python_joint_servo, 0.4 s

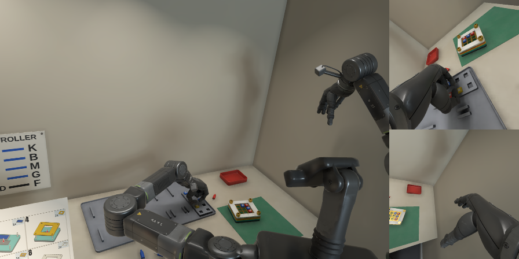R joints 148 8 -78 42 -94 106 -145, 545 -85 1294, 0 0 -100, 100 -1 0, 96, tips 15 -12 123, 21 106 124, 4 106 125, -13 107 122, -28 104 102. L joints 92 72 -80 97 106 -55 -29, 537 326 835, 4 -5 -100, -67 74 -7, 2, tips 17 -34 107, 18 -59 108, 7 -43 74, -10 -40 66, -22 -39 60. Torso joints 162. Base. Camera -459 280 1599, 92 8 -39, 14 -99 10
right.servo_j([2.580, 0.141, -1.355, 0.734, -1.641, 1.852, -2.536])
right.gripper.move(0.096)
right.move_thumb(0.015, -0.012, 0.123)
right.move_index(0.021, 0.106, 0.124)
right.move_middle(0.004, 0.106, 0.125)
right.move_ring(-0.013, 0.107, 0.122)
right.move_little(-0.028, 0.104, 0.102)
left.servo_j([1.605, 1.257, -1.390, 1.691, 1.842, -0.958, -0.501])
left.gripper.move(0.002)
left.move_thumb(0.017, -0.034, 0.107)
left.move_index(0.018, -0.059, 0.108)
left.move_middle(0.007, -0.043, 0.074)
left.move_ring(-0.010, -0.040, 0.066)
left.move_little(-0.022, -0.039, 0.060)
torso.move(0.162)
base.move(0.000, 0.000, 0.000)

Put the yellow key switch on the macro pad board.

left.servo_j([1.562, 1.259, -1.397, 1.695, 1.836, -0.903, -0.522])
left.gripper.move(0.001)
left.move_thumb(0.018, -0.035, 0.107)
left.move_little(-0.021, -0.040, 0.059)
